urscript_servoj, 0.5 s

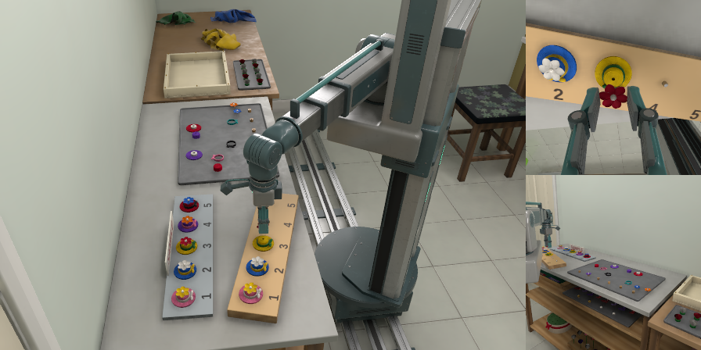R joints -79 87 83 83 0 -87 48, 168 614 106, 0 0 -100, 51 -86 0, 32. Torso joints 656. Base. Camera -261 1426 944, 38 -71 -59, -89 -46 0
servoj([-1.3813, 1.5190, 0.083, 0.083, -0.0016, -1.5205, 0.8459])
rq_move(170)
set_torso([0.656])
set_base([0.000, 0.000, 0.0000])

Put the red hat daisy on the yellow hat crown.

servoj([-1.3815, 1.4590, 0.085, 0.085, -0.0018, -1.4606, 0.8449])
rq_move(255)
set_base([0.000, 0.000, 0.0002])
